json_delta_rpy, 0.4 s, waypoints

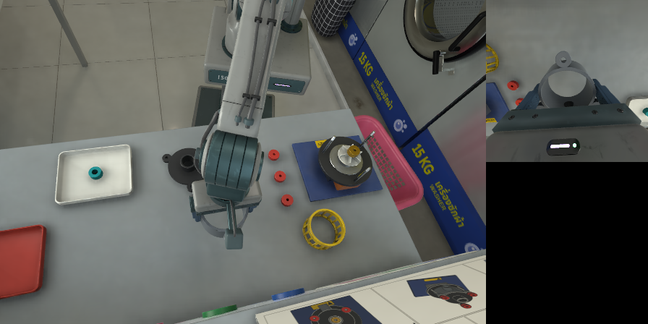R 668 -25 910, -1 1 -100, 27 -96 -1, 96. Camera 844 -38 1463, -46 7 -88, -6 99 11

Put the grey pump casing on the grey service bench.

{"arm": {"position": {"x": 12.6, "y": -20.4, "z": -50.6}, "rotation": {"roll": 0.0, "pitch": -0.2, "yaw": 0.0}, "grip": 0.78}}
